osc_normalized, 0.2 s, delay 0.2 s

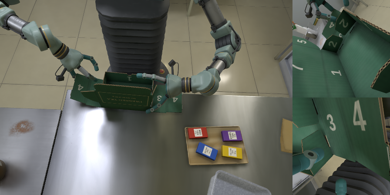R 402 -165 55, 10 55 -83, -75 -51 -42, 57, tips 0 -36 147, 33 19 146, -31 18 146. L 468 71 85, -4 -96 -28, -86 17 -47, 142, tips 0 94 140, 78 -44 142, -83 -50 138. Base. Camera 867 74 789, -45 0 -89, -4 100 2

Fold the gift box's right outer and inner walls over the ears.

[0.010, 0.139, 0.053, -0.259, 0.016, -0.028, 0.21, 0.000, 0.000, 0.000, -0.007, -0.004, 0.002, 0.000, 0.000, 0.000, 0.000, 0.003, 0.000, 0.000, 0.000, 0.000, -1.00, 0.000, -0.009, 0.007, 0.000, 0.000, 0.000, 0.009, 0.007, 0.005, 0.000, 0.000, 0.000]
